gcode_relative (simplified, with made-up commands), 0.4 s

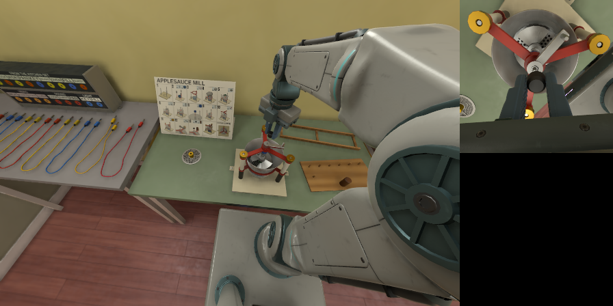R 375 60 265, 0 -1 -100, -69 -72 0, 21. Base. Camera -4 159 651, 58 7 -81, 12 -99 0

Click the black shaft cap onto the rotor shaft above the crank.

G91 G1 X-0.6 Y0.8 Z-2.2 A0.0 B0.0 C0.0 S9.0
